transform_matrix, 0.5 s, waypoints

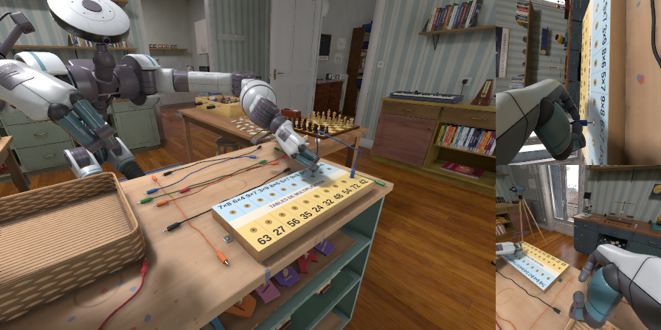R 762 -307 242, 0 48 -88, 100 -1 0, 11, tips 24 36 133, 26 81 135, 8 54 93. L 994 185 70, 65 41 -64, -60 79 -11, 0, tips 24 -44 133, 27 -70 135, 9 -56 78. Camera 1193 -467 372, -53 74 -41, 82 58 -2
right matrix: 0.005 1.000 0.002 0.762 0.876 -0.005 0.483 -0.307 0.483 0.000 -0.876 0.242; gripper: 0.011; thumb: 0.024 0.036 0.133; index: 0.026 0.081 0.135; middle: 0.008 0.054 0.093
left matrix: -0.465 -0.599 0.652 0.994 -0.454 0.793 0.406 0.185 -0.760 -0.107 -0.641 0.070; gripper: 0.000; thumb: 0.024 -0.044 0.133; index: 0.027 -0.070 0.135; middle: 0.009 -0.056 0.078

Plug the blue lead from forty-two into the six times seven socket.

right matrix: 0.005 1.000 0.002 0.763 0.876 -0.005 0.483 -0.307 0.483 0.000 -0.876 0.242; index: 0.026 0.080 0.135
left matrix: -0.444 -0.596 0.669 0.992 -0.473 0.790 0.389 0.185 -0.761 -0.144 -0.633 0.062; thumb: 0.024 -0.048 0.131; index: 0.028 -0.066 0.133
